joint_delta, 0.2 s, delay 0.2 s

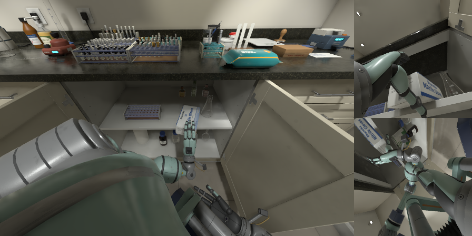R joints 33 34 -91 95 -8 46 -154, 261 68 60, -31 62 72, 0 76 -65, 29, tips 55 104 74, 27 143 97, 4 154 102, -18 145 97. L joints 9 30 -53 83 -102 -102 123, 478 312 52, 82 57 6, 13 -8 -99, 96, tips 15 31 112, 21 -125 111, 4 -125 113, -13 -125 109. Torso joints 126. Head 45 42. Camera 104 59 557, 52 53 -68, 71 -71 -1

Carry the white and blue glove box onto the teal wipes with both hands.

R499499500498500501500501m500500500r500500500 L417634480498409499667500t500500500i501500500m500500500 E499500
